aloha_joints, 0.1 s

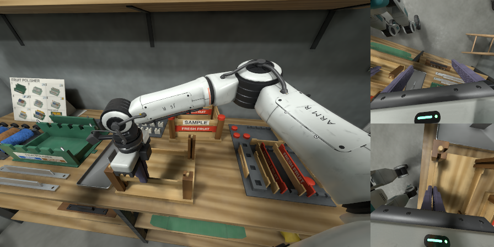R joints 103 7 -103 92 -78 79 18, 417 27 119, 1 -1 -100, 90 -44 1, 5. L joints 148 68 -125 104 114 -104 33, 381 381 298, 0 0 -100, 0 100 0, 128. Torso joints 343. Base. Camera 152 -29 527, 75 -27 -60, -34 -94 0
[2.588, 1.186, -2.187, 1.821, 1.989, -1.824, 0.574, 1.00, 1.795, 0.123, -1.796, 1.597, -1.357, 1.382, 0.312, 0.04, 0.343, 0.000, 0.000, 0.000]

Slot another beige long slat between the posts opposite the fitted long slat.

[2.590, 1.184, -2.185, 1.818, 1.991, -1.827, 0.573, 1.00, 1.763, 0.113, -1.850, 1.599, -1.390, 1.319, 0.321, 0.00, 0.341, 0.000, 0.000, 0.000]
